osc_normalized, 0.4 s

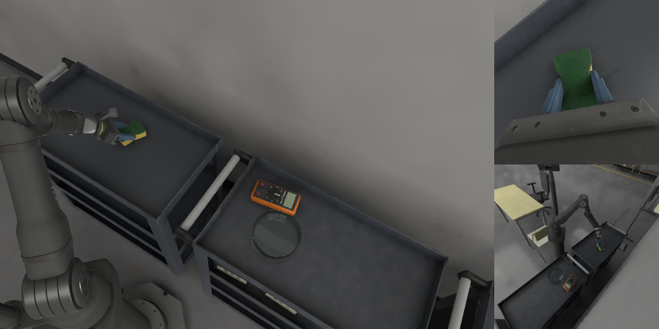R 180 579 25, 64 25 -73, 36 -93 0, 49. Camera 349 -269 1102, 18 49 -85, 97 -25 6

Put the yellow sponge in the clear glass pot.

[0.142, -0.289, 0.000, 0.000, 0.000, 0.000, 0.14]
